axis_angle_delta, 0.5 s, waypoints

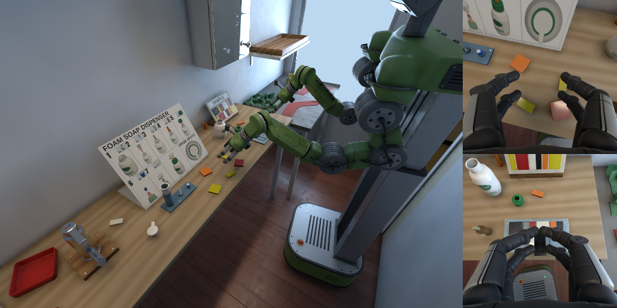R 484 -151 163, 56 -9 -82, -16 -99 0, 0, tips 18 -8 143, 18 6 143, -18 17 146, -18 -17 146. L 593 244 99, 62 2 -78, 4 -100 1, 66, tips 18 41 147, 18 -41 146, -18 -41 147, -18 41 147. Base. Camera 253 918 712, 32 -70 -63, -91 -40 -2

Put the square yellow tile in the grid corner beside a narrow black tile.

right position: -0.5 0.5 -7.8; rotation: -0.09 0.83 -0.55 0.9; thumb: 0.0 0.1 -0.1; index: 0.0 -0.1 0.0; middle: 0.0 -1.2 -0.4; ring: 0.0 1.2 -0.4
left position: -2.1 12.4 -3.2; rotation: 0.13 -0.95 0.28 6.5; gripper: 6.6; thumb: 0.0 0.0 0.0; index: 0.0 0.0 0.0; middle: 0.0 0.0 0.0; ring: 0.0 0.0 0.0
base: 0.0 0.0 0.0
